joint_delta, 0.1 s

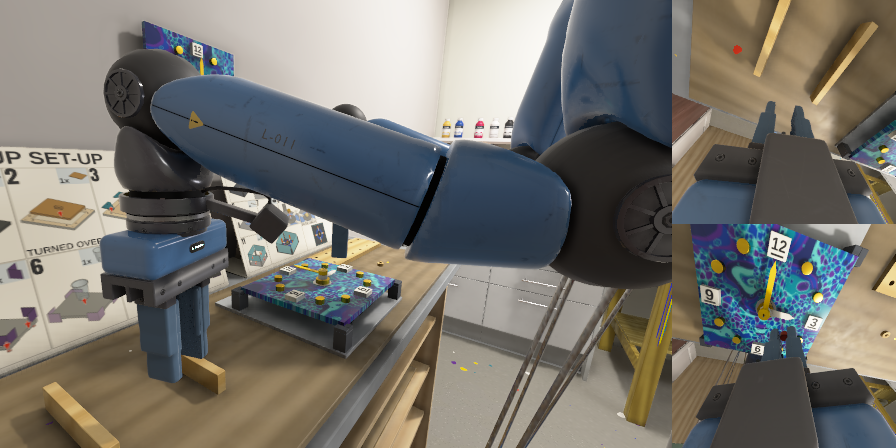R joints -28 6 103 0 -109 1, 421 -35 965, 0 -1 -100, 45 -89 1, 11. L joints 17 -4 110 0 -107 0, 395 310 949, -1 0 -100, 28 -96 0, 25. Torso joints 816. Base. Camera 141 466 1136, 49 -85 -21, -86 -51 5

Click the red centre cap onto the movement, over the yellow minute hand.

R476534454506514477490 L500499501500500501500 B500500500
